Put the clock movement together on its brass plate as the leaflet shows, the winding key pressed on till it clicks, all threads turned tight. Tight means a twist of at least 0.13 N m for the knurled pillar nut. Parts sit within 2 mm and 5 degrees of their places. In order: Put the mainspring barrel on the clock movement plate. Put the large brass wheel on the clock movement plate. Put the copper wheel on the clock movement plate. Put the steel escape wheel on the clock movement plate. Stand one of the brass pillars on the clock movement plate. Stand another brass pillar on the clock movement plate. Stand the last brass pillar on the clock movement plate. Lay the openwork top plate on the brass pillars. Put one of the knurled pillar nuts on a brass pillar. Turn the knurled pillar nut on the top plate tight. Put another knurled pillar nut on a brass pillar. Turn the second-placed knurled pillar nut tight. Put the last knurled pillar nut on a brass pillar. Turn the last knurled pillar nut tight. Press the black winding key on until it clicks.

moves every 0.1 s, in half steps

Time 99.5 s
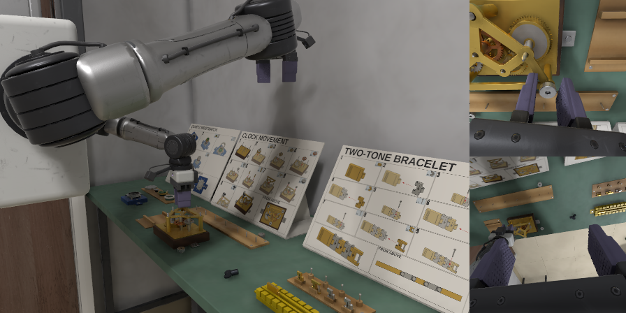C510 R527496504500600500554500416094e514473427 L458586531500600500463500593027e386522565

L502468499500498500500
L502466490500490500500
L501474480500478500506e507488502
L503488460500454500500e520498499
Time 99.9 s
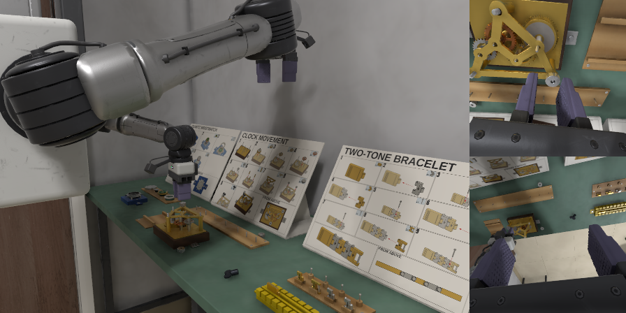C510 R527496505500600500554500416094e514473427 L459580528500600500452500587027e387519565

L505496442500432500500e529518493
L507500425500416500500e539536487
L507502417500406500500
L507506411500398500500
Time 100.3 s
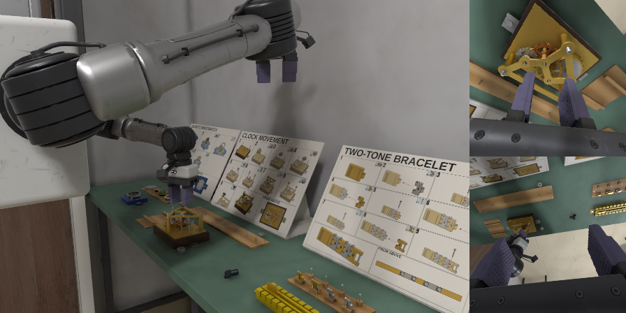C510 R527496505500600500554500416094e514473427 L460580512500600500409500542033e395525563

L509512413500396500500
L507530417500402500500
L505550427500412500500
L503560436500426500500
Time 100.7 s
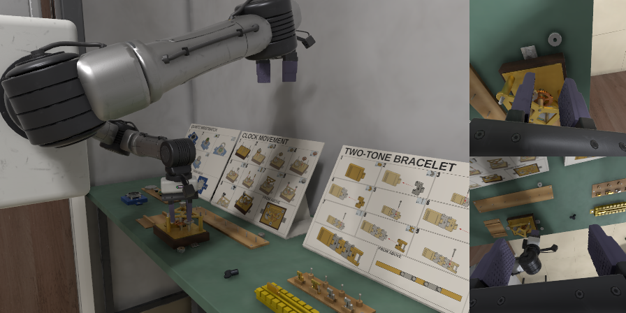C510 R527496505500600500554500416094e513473427 L461588495500600500403500475033e405537556

L504562446499438498500
L504552462499452498500
L502536475500468500500
L501518489500484500500
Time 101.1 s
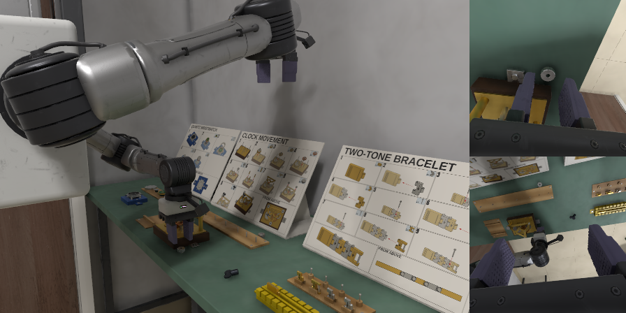C510 R527496504500600500554500416094e513473427 L462598487500600500416500446033e409548550

hold
hold
L500500500
hold
L500504500
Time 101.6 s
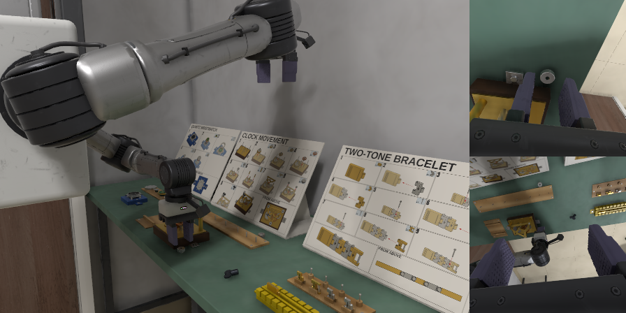C510 R527496505500600500554500416094e514473427 L462598487500600500416500446033e409549549

L500516500
L500528500
L500532500
L500528500500500500467
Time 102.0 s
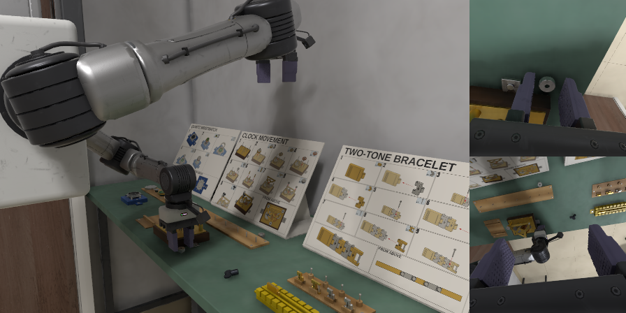C510 R527496504500600500554500416094e514473427 L462603487500600500416500446033e408551548

L500518500
hold
hold
hold
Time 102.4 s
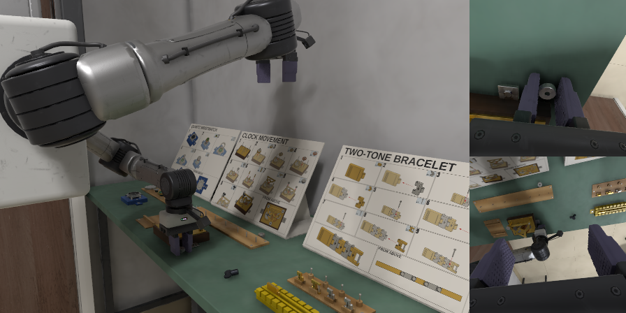C510 R527496505500600500554500416094e514473427 L462605487500600500416500446019e408552548

hold
hold
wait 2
L500490500
L500478500
